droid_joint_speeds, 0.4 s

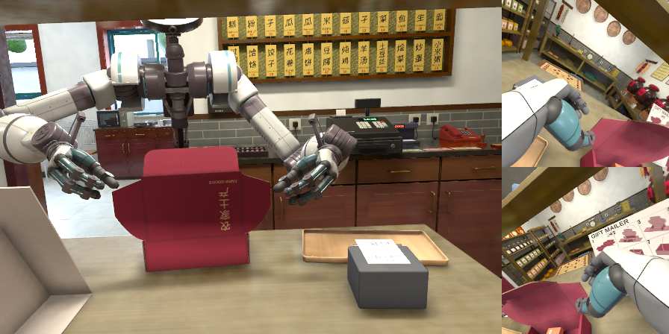R joints 72 62 -64 112 26 -27 115, 779 -178 203, 35 79 -50, 93 -36 9, 40, tips 21 28 153, 30 88 154, 6 88 154. L joints 48 32 -10 89 75 -52 36, 844 230 172, 15 -89 -43, -99 -17 0, 41, tips 21 -28 153, 30 -88 154, 6 -89 154. Torso joints 498. Base. Camera 1620 1 386, -96 18 -19, 19 98 -4

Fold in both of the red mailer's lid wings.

[0.11, -0.04, -0.21, -0.30, 0.30, 0.38, -0.08, 0.66, 0.000, 0.000, 0.000, 0.000, 0.000, 0.000, 0.000, 0.000, 0.000, -0.01, 0.00, 0.00, 0.01, 0.00, 0.00, 0.00, 0.66, 0.000, 0.000, 0.000, 0.000, 0.000, 0.000, 0.000, 0.000, 0.000, 0.001, 0.000, 0.000, 0.000]
